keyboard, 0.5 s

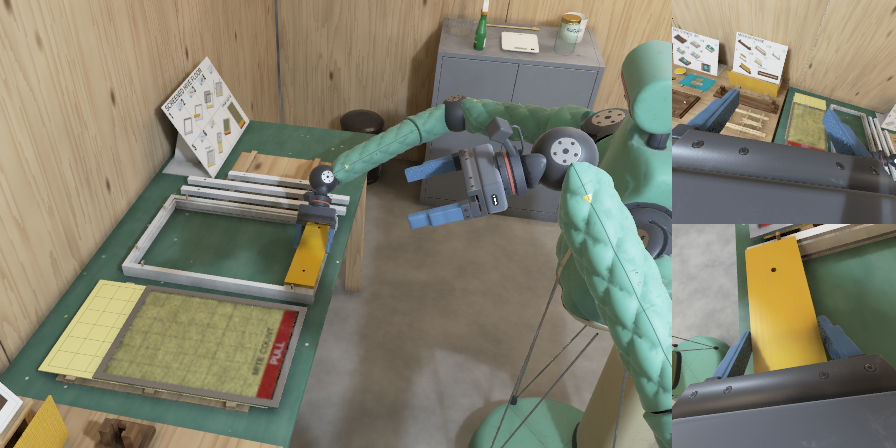R -51 1193 1397, -15 66 -74, -98 0 20, 83. L 124 526 733, -94 34 4, 6 3 100, 110. Base. Camera 1244, 1 62 78, 100 -2 0

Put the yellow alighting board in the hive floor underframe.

R> f10 x11
